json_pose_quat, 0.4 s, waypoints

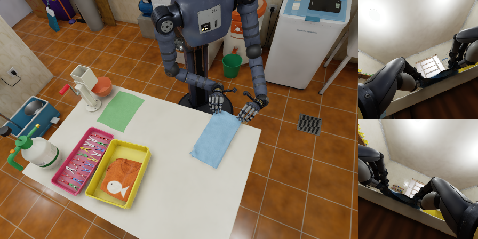R 450 -101 905, 87 -45 -22, 16 -17 97, 0, tips 12 39 125, 22 49 125, 3 51 126, -13 47 122, -27 49 109. L 534 -24 906, 37 -90 -22, -15 17 -97, 0, tips 15 -37 126, 22 -50 126, 4 -50 127, -12 -47 122, -27 -49 109. Base. Camera 1020 -430 1879, -53 9 -84, 36 93 -12
{"right": {"position": [0.450, -0.101, 0.905], "rotation": [0.520, 0.683, 0.379, 0.346], "gripper": 0.000, "thumb": [0.012, 0.039, 0.125], "index": [0.022, 0.049, 0.125], "middle": [0.003, 0.051, 0.126], "ring": [-0.013, 0.047, 0.122], "little": [-0.027, 0.049, 0.109]}, "left": {"position": [0.534, -0.024, 0.906], "rotation": [0.095, -0.179, 0.759, -0.619], "gripper": 0.000, "thumb": [0.015, -0.037, 0.126], "index": [0.022, -0.050, 0.126], "middle": [0.004, -0.050, 0.127], "ring": [-0.012, -0.047, 0.122], "little": [-0.027, -0.049, 0.109]}, "base": [0.000, 0.000, 0.000]}

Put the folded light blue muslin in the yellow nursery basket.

{"right": {"position": [0.500, -0.146, 1.039], "rotation": [0.347, 0.778, 0.419, 0.314], "thumb": [0.019, 0.079, 0.105], "index": [0.018, 0.028, 0.115], "middle": [0.005, 0.038, 0.119]}, "left": {"position": [0.577, -0.062, 1.041], "rotation": [0.034, -0.277, 0.837, -0.471], "thumb": [0.020, -0.076, 0.105], "index": [0.018, -0.029, 0.116], "middle": [0.005, -0.037, 0.120]}}
